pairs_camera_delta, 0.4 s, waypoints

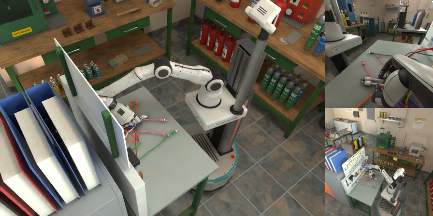R -165 65 1735, 42 27 87, 63 60 -49, 11, tips 24 44 155, 25 90 156, 9 62 105, -14 57 94, -30 55 85. Base. Camera 1409, 1 -64 -77

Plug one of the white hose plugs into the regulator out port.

position x=+17 y=-3 z=+21 rotation rx=+0.5 ry=-2.5 rz=-2.9 grip=-8 thumb thumb_x=+0 thumb_y=+5 thumb_z=+0 index index_x=+1 index_y=-6 index_z=+0 middle middle_x=+0 middle_y=+0 middle_z=+0 ring ring_x=+0 ring_y=+0 ring_z=+0 little little_x=+0 little_y=+1 little_z=+0
